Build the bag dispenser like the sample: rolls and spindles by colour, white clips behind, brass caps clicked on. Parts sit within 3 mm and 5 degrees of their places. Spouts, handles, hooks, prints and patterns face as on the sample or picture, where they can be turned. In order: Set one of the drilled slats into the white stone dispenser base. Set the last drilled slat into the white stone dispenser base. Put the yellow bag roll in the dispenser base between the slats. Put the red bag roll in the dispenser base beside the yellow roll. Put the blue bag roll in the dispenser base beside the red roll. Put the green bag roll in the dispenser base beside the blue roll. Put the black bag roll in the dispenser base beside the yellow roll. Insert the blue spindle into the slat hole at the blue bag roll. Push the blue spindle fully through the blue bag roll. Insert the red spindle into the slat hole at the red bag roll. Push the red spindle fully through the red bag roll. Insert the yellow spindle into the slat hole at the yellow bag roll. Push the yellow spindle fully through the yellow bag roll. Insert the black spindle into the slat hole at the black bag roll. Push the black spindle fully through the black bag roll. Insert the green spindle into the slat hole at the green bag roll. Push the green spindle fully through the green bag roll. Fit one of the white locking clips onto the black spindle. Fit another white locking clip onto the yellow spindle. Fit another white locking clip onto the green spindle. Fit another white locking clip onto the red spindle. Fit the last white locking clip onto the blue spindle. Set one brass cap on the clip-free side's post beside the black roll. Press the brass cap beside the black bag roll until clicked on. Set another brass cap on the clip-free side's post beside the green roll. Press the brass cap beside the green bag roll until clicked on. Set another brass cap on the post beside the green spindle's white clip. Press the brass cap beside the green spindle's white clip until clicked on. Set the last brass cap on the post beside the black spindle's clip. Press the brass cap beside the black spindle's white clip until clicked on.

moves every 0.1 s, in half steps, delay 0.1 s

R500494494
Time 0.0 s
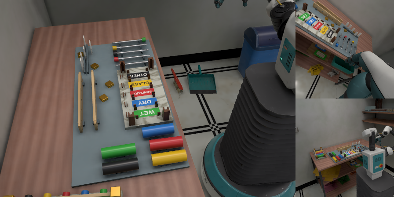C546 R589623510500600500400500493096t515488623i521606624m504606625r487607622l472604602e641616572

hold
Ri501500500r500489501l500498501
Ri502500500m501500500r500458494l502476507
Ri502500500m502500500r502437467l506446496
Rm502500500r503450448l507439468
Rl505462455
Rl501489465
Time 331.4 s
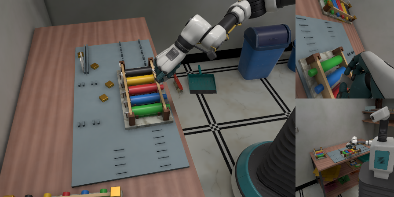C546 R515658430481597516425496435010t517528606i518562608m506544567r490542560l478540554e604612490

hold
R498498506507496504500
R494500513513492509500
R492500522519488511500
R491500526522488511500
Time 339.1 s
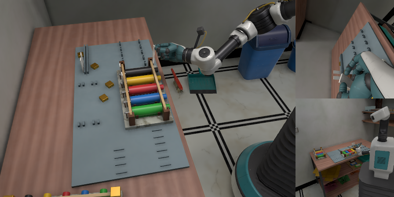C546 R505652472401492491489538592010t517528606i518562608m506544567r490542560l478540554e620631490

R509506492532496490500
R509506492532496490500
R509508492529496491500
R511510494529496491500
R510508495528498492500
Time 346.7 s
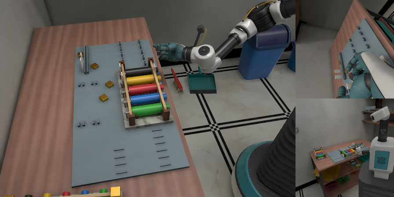C546 R505650473401484496488555583023t517520606i517573608m506544574r491540566l479539560e619628492

R496492499469506508500
R497492500472504508500
R497490500472504508500
R496490502472504508500
R496492502469506508500
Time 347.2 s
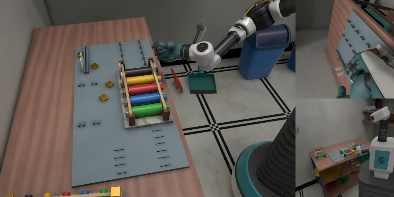C546 R503648474403477506487575565023t517520606i517573608m506544574r491540566l479539560e617626492

R497492500469506508500
R497492500471506506500
R498494499471506506500
R497494497469506508500
R498496496468508507500
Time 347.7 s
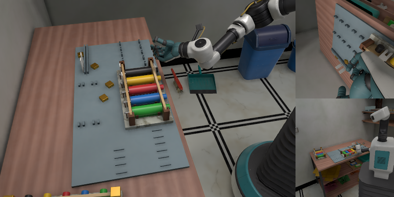C546 R502647475405474517484587546023t517520606i517573608m506544574r491540566l479539560e615624493

R497496497468508507500
R498496496468508507500
R497494497468506507500
R497494497468506507500
R498496496466508505500
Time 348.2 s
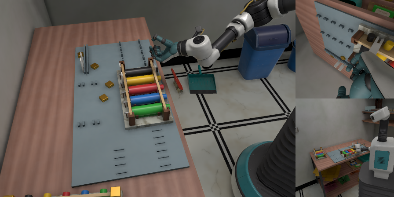C546 R501647475408475530481596521023t517520606i517573608m506544574r491540566l479539560e614622493

R501500493466510505500
R499498492473508503500
hold
hold
hold
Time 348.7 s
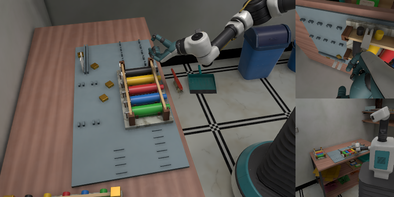C546 R501648474410479539479598504023t517520606i517573608m506544574r491540566l479539560e613621493

R503498497487504502500
R501500493473508503500
R501498490466508505500
R501498490466508505500
R501500490465510504500
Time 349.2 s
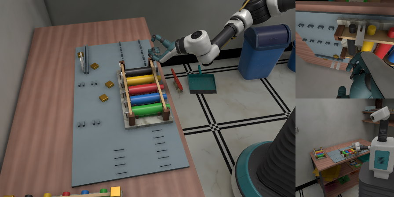C546 R501649473414486549475595483023t517520606i517573608m506544574r491540566l479539560e612619493

R501500490465510504500
R500500487466510503500
R503502484467512501500
R503502481466512500500
R504504483466512500500
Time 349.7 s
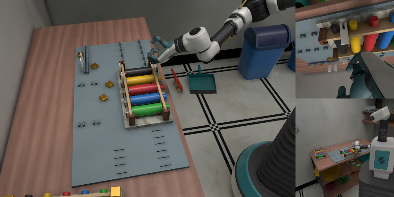C546 R501651470419501559471586458023t517520606i517573608m506544574r491540566l479539560e610618493

R503502484467510501500
R503502484467512501500
R504502483467512501500
R503500481467512501500
R504502480469510500500
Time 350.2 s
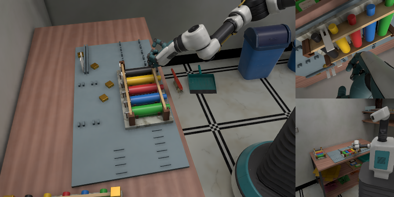C546 R501653466426518564465571439023t517520606i517573608m506544574r491540566l479539560e609616493

R505500478469512497500
R508502478470512495500
R508500478471512497500
R507502477470512498500
R507500477470512498500
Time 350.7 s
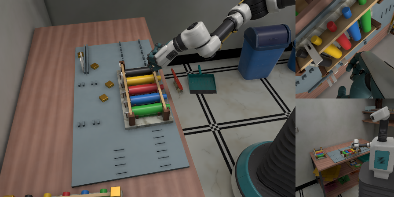C546 R503655461433536565460556427023t517520606i517573608m506544574r491540566l479539560e608615493

R507502477470512495500
R508502478470512495500
R509500474468514494500
R512500471468516494500
R512498468467516493500
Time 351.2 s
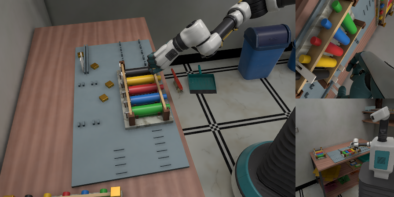C546 R505656455442555560453537420023t517520606i517573608m506544574r491540566l479539560e607614492

R513500466467516493500
R512498468467516493500
R513500469467516490500
R512498471469514490500
R512496471474514491500
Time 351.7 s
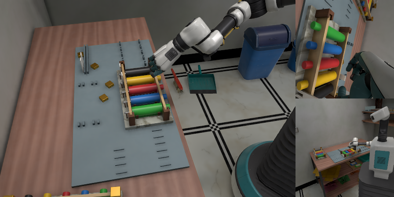C546 R508658446456576547443516420023t517520606i517573608m506544574r491540566l479539560e606613491

R513496472475514492500
R515496471474514491500
R515496473474514491500
R513496472477514490500
R513496472477512490500
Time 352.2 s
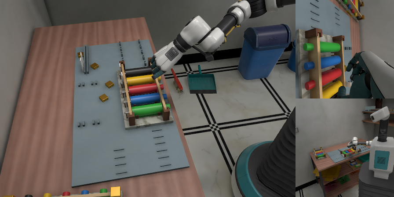C546 R511658438467588534434504425023t517520606i517573608m506544574r491540566l479539560e605613491

R515494471475512489500
R516494472476514488500
R516494472476514488500
R514494475479512490500
R513492479484510491500
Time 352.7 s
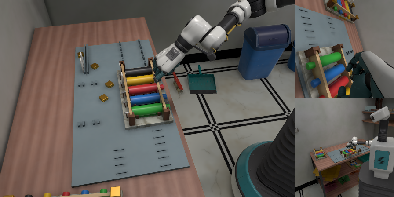C546 R515658432478596520427497432023t517520606i517573608m506544574r491540566l479539560e605612490

R509494487490506494500
hold
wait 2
Rt500500502i500501502m500500501
Rt500496509i500507511m499501512
Rt501485516i501520517m499514535
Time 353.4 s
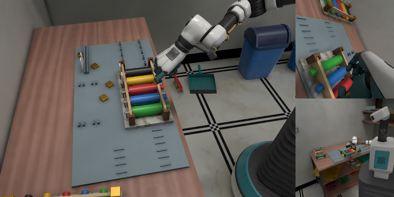C546 R515658430481597516425496434025t517519609i517576612m506543578r491540566l479539560e604612490

Rt500474515i504525513m499537546
Rt499474508i507522505m501557536
Ri503512499m501548515
Rt498493499i503505499m501528502
Rt499497499
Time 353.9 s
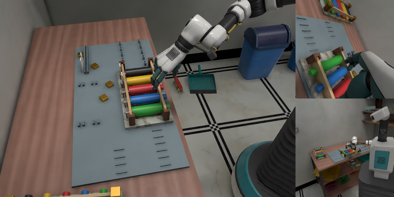C546 R515658430481597516425496434096t516489624i522605624m506603626r491540566l479539560e604612490

hold
hold
hold
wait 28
B499497501
B497494502
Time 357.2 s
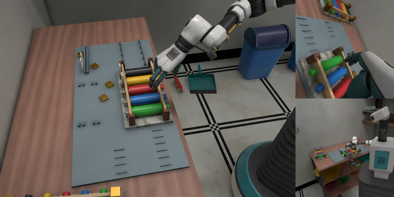C546 R515658430481597516425496434096t515488623i523606624m506606625r491540566l479539560e604612491

B496491504
R500498503 B495489505
B494486506
B492483507
B491480508
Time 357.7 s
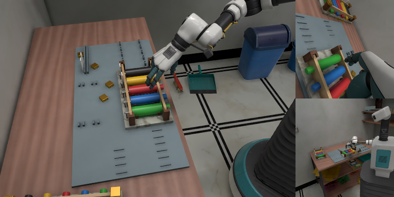C546 R511658433481597515426496433096t515488623i523606624m506606625r491540566l479539560e600612495

B491478509
B490475510
B488473511
B487470513
B486469513
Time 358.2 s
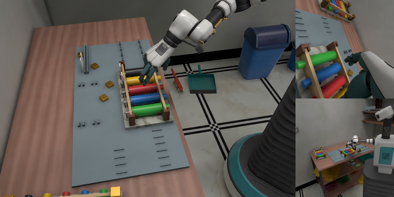C546 R504658439480597515429496430096t515488623i523606624m506606625r491540566l479539560e590612504

B486467513
B485466514
B485464515
B484462516
B484461516
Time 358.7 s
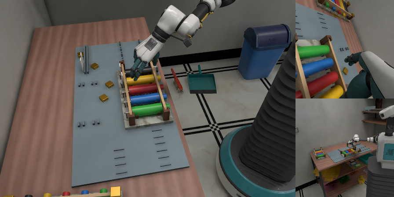C546 R494658445480597514433496426096t515488623i523606624m506606625r491540566l479539560e576612515

B483460517
B483460517
B482459517
B482459517
B482459517
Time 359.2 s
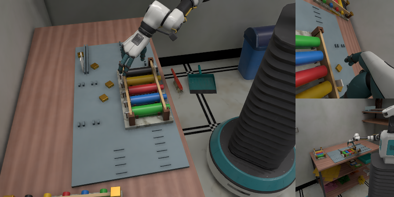C546 R481658454479597512438496422096t515488623i523606624m506606625r491540566l479539560e559612528

B483459517
B483460516
B483461516
B483461516
B484462516
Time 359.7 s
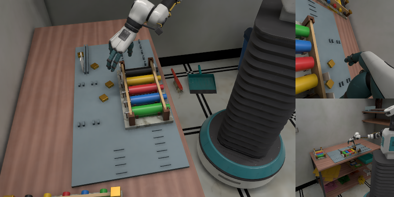C546 R470658460478597511442496418096t515488623i523606624m506606625r491540566l479539560e542612539

B484463515
B485465515
B486466514
B487468513
B487471512
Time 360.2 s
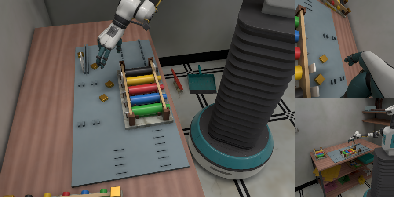C546 R458658465478597510447496416096t515488623i523606624m506606625r491540566l479539560e526612548

B488473512
B489475511
B490477509
B491480508
B492482507
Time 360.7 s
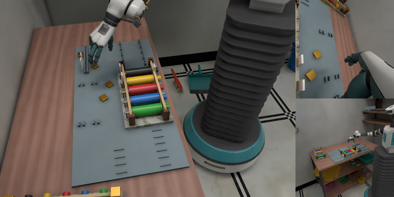C546 R450658468477597509450496414096t515488623i523606624m506606625r491540566l479539560e515612554

B493485507
B495488505
B496491504
B497493502
hold
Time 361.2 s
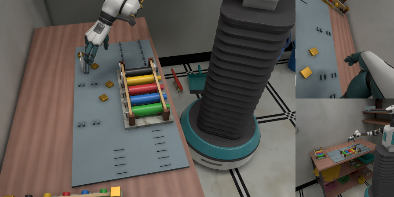C546 R446658470477597508451496413096t515488623i523606624m506606625r491540566l479539560e510612557

hold
hold
hold
hold
hold
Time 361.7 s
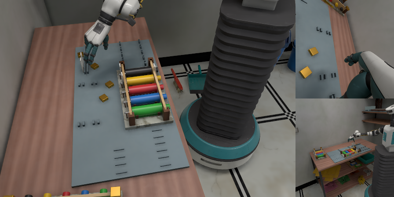C546 R446658470477597509451496413096t515488623i523606624m506606625r491540566l479539560e509612557

hold
hold
hold
R524498500498508499500t500517502i500484502m500488500
R548500499498518496500
R575504499497530492500t500514501i500486501m500488500
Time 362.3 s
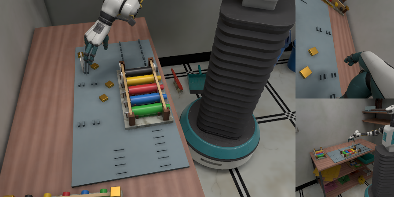C546 R449658470478597509448496414087t516497625i523597626m506599625r491540566l479539560e510612559

R592506497495538490500t499509500i500490500m500488500
R605510498494544489500t499510500i500491500m500488500
R608510498494544489500t500511500i500491500m500488500
R608510498492546491500t500509500i500490500m500488500
R608508498492544491500t500508500i500488500m500488500
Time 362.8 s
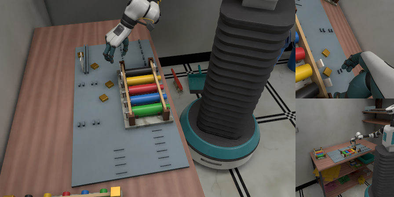C546 R473661469489599509422497437051t515514625i523580626m506581626r491540566l479539560e519628558

R609508496492544491500t500509500i500487500m500488500
R609510496491544492500t500510499i500487499m500488499
R602510498491542492500t500512499i500492499m500494499
R589508497492536493500t500505500i500495500m500495500
R568506498495528496500t500503500
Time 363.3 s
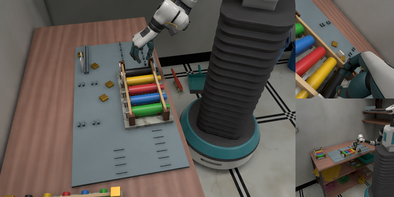C546 R499663469498600502404499470020t515529624i523562625m506564625r491540566l479539560e548653542

R549506498497520497500i500499500m501500500
R527502499498510499500t501507498i500497499m500497499r500500499l500500499
R511500499t500503499i500499499m500499499r499500500
Rt500505498i500498499m500497499r500500498l500500498
Rt500504499i500498499r500500497l501500497
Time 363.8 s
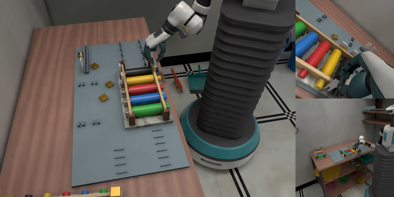C546 R507665469500600500402500482011t515534623i523559625m506561624r490540565l478539559e559657537

Rm500498500
Ri500499500r500500497l501501497
Rr500500497
Rt499495502i500504501m500502501r500500502l500500503
R501498498l500499505
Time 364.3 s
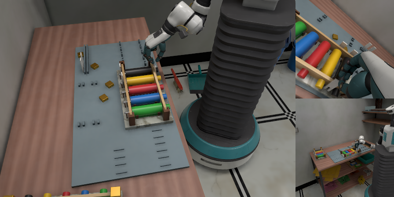C546 R507665468500600500402500482008t515536623i523558624m506559624r490540561l479540556e559657536

Rm500502501
Rr500500502
Rr500500502
hold
R503502500
R503512503500502500500
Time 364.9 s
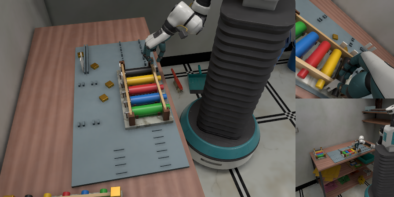C546 R507665468500600500402500482014t515532624i523562625m506561625r490540566l479539560e559657537

R502524504500504500500
R499532504
R500530503
R502520501
R503508500t500505500i500496500m500495500
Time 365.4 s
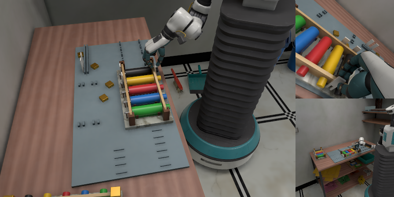C546 R507672469500600500401500484014t515532624i523562625m506561625r490540566l479539560e561657540

R501504498
Rt500505500i500496500m500495500
Rt500505500i500496500m500495500
Rt500505500i500496500m500495500
Rt500500499i500495500m500499499
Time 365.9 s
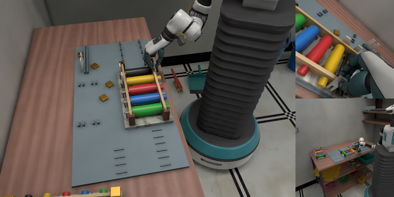C546 R507673469500600500401500484003t515538625i524556625m506555626r490540566l479539560e561657540

R503498500t501505498i500499499m500497498
Rt501513496i499496498m500494497r500501498l500501498
Rt502520493i498495497m499491496r500500497l500500497
R503494500t502521493i498492497m499490496l501500497
R503474500m499490495r500500497l501500497
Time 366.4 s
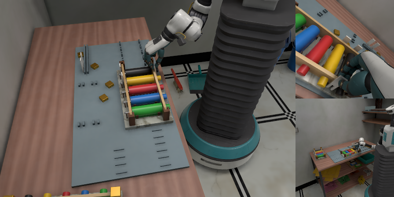C546 R507673469500600500401500484000t515540624i523555625m506554626r491540563l479539557e561657540

R501448498t502519493r500500497
R500420494i498491497l500500498
R498402490r499500497l500500498
R489400472
R478412452r500501497l500501498
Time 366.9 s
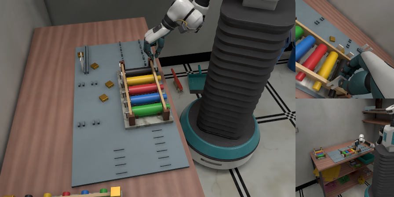C546 R505652466500600499401500484000t515540625i523555625m507554626r490540559l479539554e554655530

R466440426
R458470408500500503500
R456498401r499501499l500501498
R454512400
R454522403499498504500
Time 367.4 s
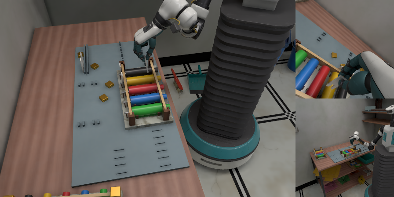C546 R495648446499600500401499484000t515540625i523555625m507554626r490541557l478541551e551647506

R454528403498498506500r500502499l500501499
R455532406
R455532406
R459530412497500503500
R466528420498498506500
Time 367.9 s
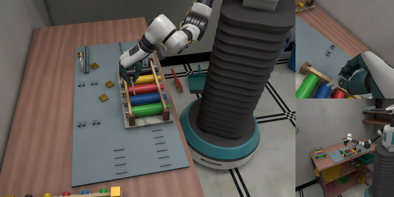C546 R483656422497600500402497483000t515540625i523555625m507554626r490543556l478542550e550636489

R473522440
R481514457
R491506479
R498500493
hold
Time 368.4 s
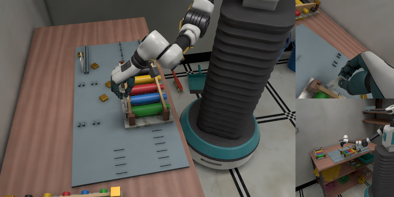C546 R478659412495600499402495482000t515540625i523555625m507554626r490543556l478542550e549629482

R503496503499500502500
hold
hold
R510504503498496509500t502520491i499490496m499489494
R516510509496490517500t502521491
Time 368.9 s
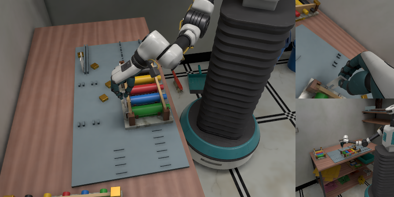C546 R479660412491600498402491480000t515540625i524555625m507554626r490543556l478542550e550631483

R516522509
R508526507
R503528503499500502500
R502528501
R503518500
